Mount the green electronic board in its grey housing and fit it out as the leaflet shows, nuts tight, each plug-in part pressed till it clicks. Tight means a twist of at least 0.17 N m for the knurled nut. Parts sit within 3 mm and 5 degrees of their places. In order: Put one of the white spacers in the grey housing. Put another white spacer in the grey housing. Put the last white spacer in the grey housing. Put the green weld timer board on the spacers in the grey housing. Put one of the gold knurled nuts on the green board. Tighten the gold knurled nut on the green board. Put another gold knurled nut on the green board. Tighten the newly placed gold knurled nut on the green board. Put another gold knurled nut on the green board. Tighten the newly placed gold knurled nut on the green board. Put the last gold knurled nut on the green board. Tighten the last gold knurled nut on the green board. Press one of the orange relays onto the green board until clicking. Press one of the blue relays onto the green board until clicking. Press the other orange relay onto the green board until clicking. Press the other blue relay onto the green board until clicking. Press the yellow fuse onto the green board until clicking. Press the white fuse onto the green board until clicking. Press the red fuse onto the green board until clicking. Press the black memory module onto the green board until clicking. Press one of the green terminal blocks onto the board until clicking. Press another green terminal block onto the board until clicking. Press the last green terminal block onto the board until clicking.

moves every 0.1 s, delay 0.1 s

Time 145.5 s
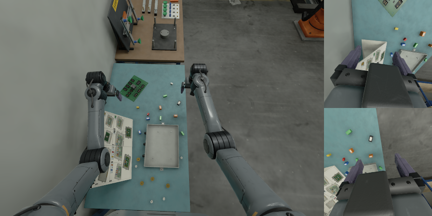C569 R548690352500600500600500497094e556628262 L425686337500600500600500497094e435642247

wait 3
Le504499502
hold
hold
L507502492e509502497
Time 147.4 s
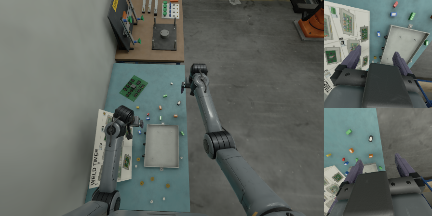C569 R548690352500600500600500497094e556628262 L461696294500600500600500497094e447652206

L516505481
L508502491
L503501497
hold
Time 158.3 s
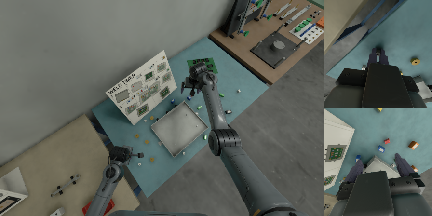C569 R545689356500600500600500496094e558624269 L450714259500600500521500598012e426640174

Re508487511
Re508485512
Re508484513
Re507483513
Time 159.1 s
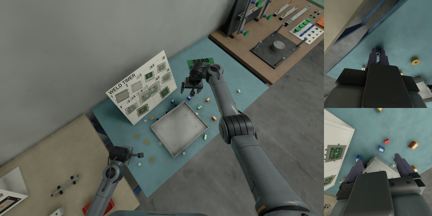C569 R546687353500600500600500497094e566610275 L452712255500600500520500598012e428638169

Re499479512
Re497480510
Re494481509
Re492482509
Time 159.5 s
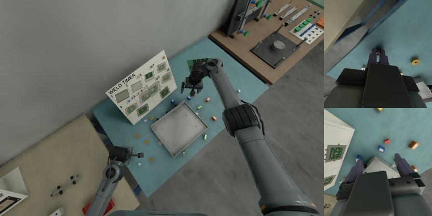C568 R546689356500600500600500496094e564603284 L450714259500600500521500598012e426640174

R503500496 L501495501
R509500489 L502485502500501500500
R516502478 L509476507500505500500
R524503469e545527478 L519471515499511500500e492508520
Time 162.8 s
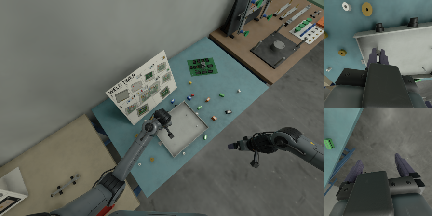C569 R610696268500600500600500496094e642581219 L500704301500600500594500534012e448648227

hold
L500506500
L500511500
L500513500
L500516499
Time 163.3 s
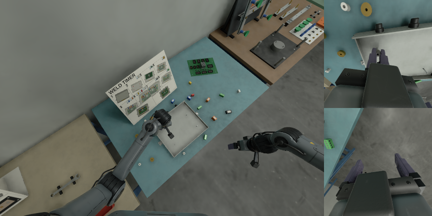C569 R610696268500600500600500496094e642581219 L500706301500600500594500534012e448648228

L500514498
L500513497500500500500
hold
hold
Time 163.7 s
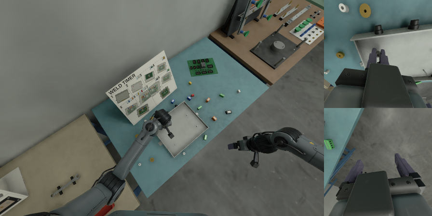C568 R610697269500600500600500496094e642581219 L501707301500600500594500534012e448648228

L500507496
L499502496
L499498496503500501500
L499495497506500502500
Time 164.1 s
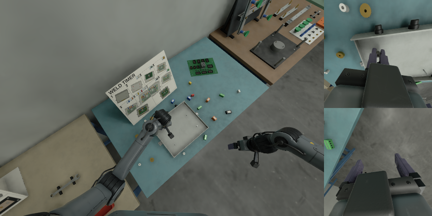C568 R610696269500600500600500496094e642581219 L500707301500600501594500534012e447648228

L499496499508501503500
L499498500509501503500
hold
L500500500
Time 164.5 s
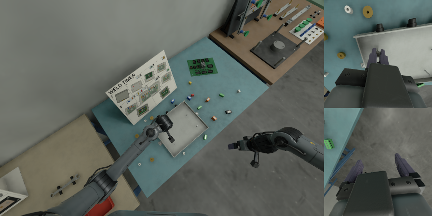C568 R610696269500600500600500496094e642581219 L500706300496599513594500533012e439649229

L501500500500500500500
hold
hold
hold
hold
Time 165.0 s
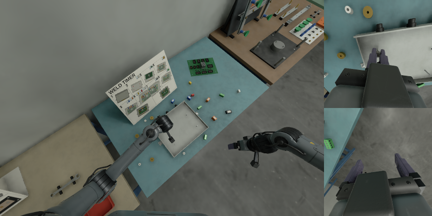C569 R610696269500600500600500496094e642581219 L500706300496599513594500533012e438648230

L500503500
L499505500
L499505500
L500505500
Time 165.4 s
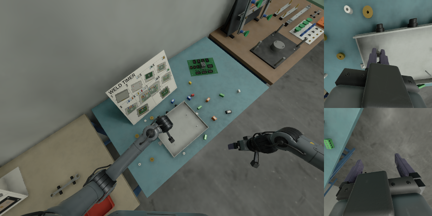C569 R610696268500600500600500496094e642581219 L500707300496599513594500533012e438648230

L500504500
hold
hold
L500505500
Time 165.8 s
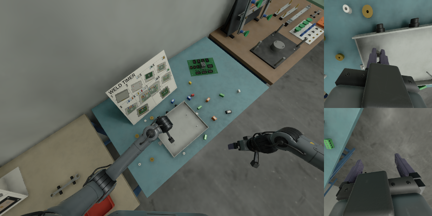C569 R610696268500600500600500496094e642581219 L500708300496599513594500533012e438648230

L500510500
L500511500
L500510500
L500506500
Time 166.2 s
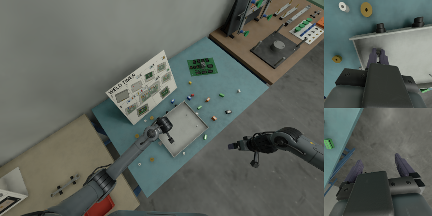C569 R610696268500600500600500496094e642581219 L500712300496599513594500533012e438648230

L500502500
hold
hold
L500500500500500500514
L500500500500500500510
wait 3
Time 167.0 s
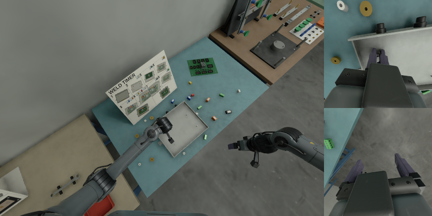C568 R610696269500600500600500496094e642581219 L500713300496599513594500533018e438648230

hold
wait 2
L500492500
L499482501500499500512
L494473503500498499500
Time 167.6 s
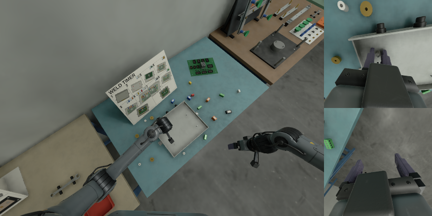C569 R610696268500600500600500496094e642581219 L500712300496599513594500533022e438648230

L488469506499496499500
L476479511497492499500
L465493517495489498500
L462501518495488497500
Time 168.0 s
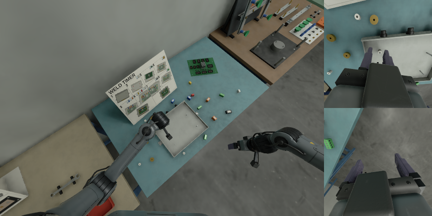C569 R610696268500600500600500496094e642581219 L494700303497599511592499540034e439649227

L464504518495488498500
L467507516495489499500
L471508514496490499500
L479510510498493499500
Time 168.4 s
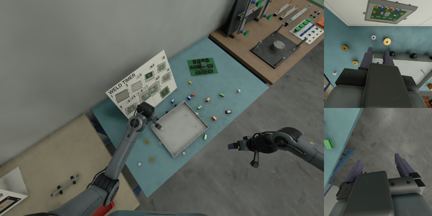C569 R610696268500600500600500496094e642581219 L480702310499600503584499554034e442649227

R500500500 L488511506499496500500
L495508502
hold
L500500500
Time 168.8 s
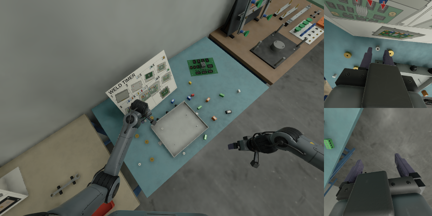C569 R610696269500600500600500496094e642581219 L472706314500600500579500562034e442648229

hold
L500501500
L500507500
L500514500500500500487
L500516500
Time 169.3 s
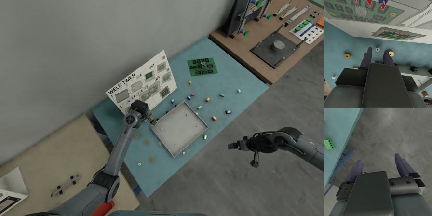C568 R610696269500600500600500496094e642581219 L472707314500600500579500562034e442648229

L500515500
L500509500
hold
L500500500
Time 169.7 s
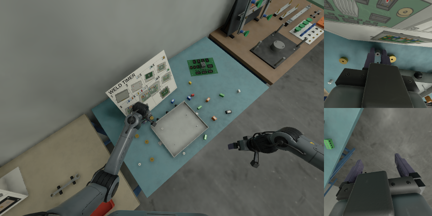C568 R610696269500600500600500496094e642581219 L472713314500600500579500562021e441648230

L500500500500500500487
hold
hold
hold
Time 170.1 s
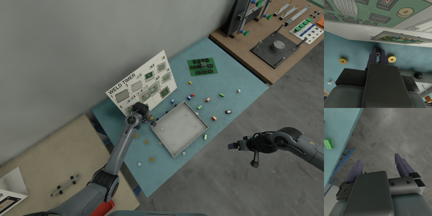C569 R610696269500600500600500496094e642581219 L472714314500600500579500562012e441648230

L500500500500500500495
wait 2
L500489500
L502478499
L510470492500505500500
L519469485500511500500
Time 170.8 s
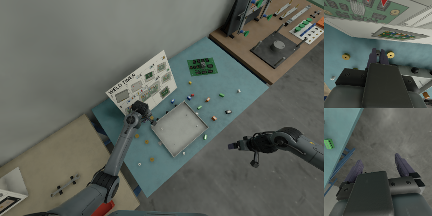C568 R610696269500600500600500496094e642581219 L472707314500600500579500561012e442648229

L526479479500515500500
L529492476499518500500
L531499474499519500500
L532500475500519500500
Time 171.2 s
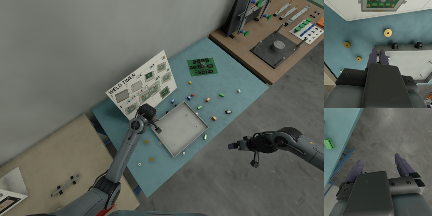C568 R610696269500600500600500496094e642581219 L484699304500600500592500540012e443649224

L531500475500518500500
L531500475500518499500
L531500475499518499500
L531501475499519500500
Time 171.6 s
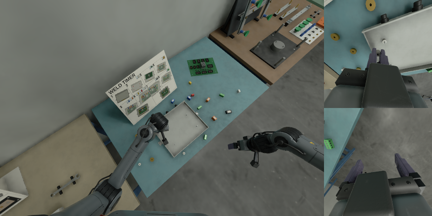C568 R610696269500600500600500496094e642581219 L498699293500600501599500512012e444649220

L531502475500519500500
L531502475500518500500
L530504475500517500500
L528506478500516499500
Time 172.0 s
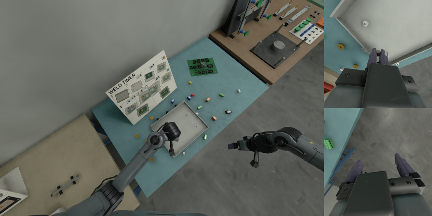C569 R610696269500600500600500496094e642581219 L511700281499600500599501484012e447649219

L521509484499513499500
L514511490499508500500
L506507495500504500500
hold
